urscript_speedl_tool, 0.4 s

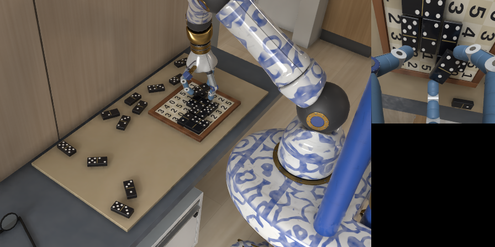R 102 930 1170, 13 99 -1, -52 8 85, 61, tips 0 -38 147, 33 19 147, -33 19 147. Base. Camera 995, 3 68 74, 100 -5 0

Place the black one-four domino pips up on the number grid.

speedl(in_tool([0.081, 0.033, -0.008, -0.09, -0.14, -0.82]), a=5)
rq_move(173)
set_thumb([0.000, 0.000, 0.000])
set_index([0.000, 0.000, 0.000])
set_middle([0.002, -0.002, 0.002])
set_base([0.000, 0.000, 0.000])
